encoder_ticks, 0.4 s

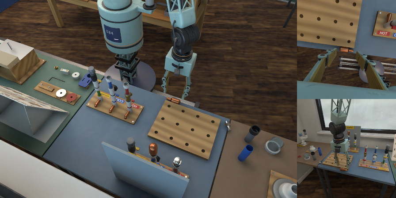R joints -54 43 111 -7 26 -120, 471 578 90, 4 -3 -100, 0 -100 3, 85. Torso joints 162. Base. Camera 1170 773 977, -54 -27 -80, -42 91 -2
1433,2543,3305,1969,2345,683,85,162,0,0,2048

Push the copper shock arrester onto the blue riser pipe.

1447,2556,3303,2037,2336,602,85,162,0,0,2048
